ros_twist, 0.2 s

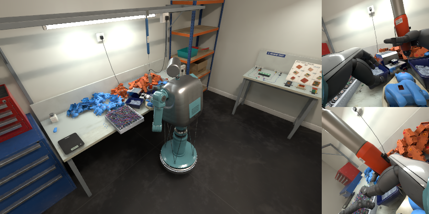R 513 25 214, -2 100 0, 100 2 0, 14, tips 26 4 123, 19 34 106, 6 31 74. L 440 75 143, 62 -35 -71, -78 -37 -50, 37, tips 15 -20 125, 22 -72 127, 3 -72 126. Base. Camera -718 1027 1110, 57 -57 -59, -71 -70 -1

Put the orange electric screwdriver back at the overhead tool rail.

right_twist: {linear: {x: 0.040, y: -0.002, z: 0.017}, angular: {x: 0.00, y: 0.00, z: 0.00}}
right_gripper: {position: 0.015}
right_thumb: {thumb_x: 0.000, thumb_y: 0.000, thumb_z: 0.000}
right_index: {index_x: 0.000, index_y: 0.000, index_z: 0.000}
right_middle: {middle_x: 0.000, middle_y: 0.000, middle_z: 0.000}
left_twist: {linear: {x: -0.007, y: 0.032, z: 0.094}, angular: {x: 0.00, y: 0.00, z: 0.00}}
left_gripper: {position: 0.050}
left_thumb: {thumb_x: 0.000, thumb_y: 0.000, thumb_z: 0.000}
left_index: {index_x: 0.001, index_y: -0.005, index_z: -0.005}
left_middle: {middle_x: -0.003, middle_y: -0.018, middle_z: 0.004}
cmd_vel: {linear: {x: 0.000, y: 0.000}, angular: {z: 0.00}}
